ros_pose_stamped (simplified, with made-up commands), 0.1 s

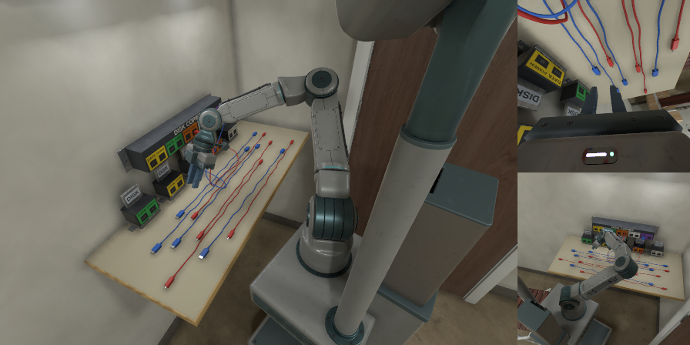R 512 109 130, 6 50 -86, -100 10 -1, 23. Base. Camera -93 442 676, 52 -58 -62, -77 -64 -4
pose: {position: {x: 0.5120, y: 0.1093, z: 0.1300}, orientation: {x: -0.649, y: 0.714, z: 0.173, w: 0.197}}
gripper: {position: 0.0228}
base: {forward: 0.0000, left: 0.0000, turn_left: 0.000}

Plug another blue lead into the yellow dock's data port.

pose: {position: {x: 0.5259, y: 0.1356, z: 0.1041}, orientation: {x: -0.703, y: 0.661, z: 0.189, w: 0.183}}
base: {forward: -0.0001, left: 0.0000, turn_left: 0.000}
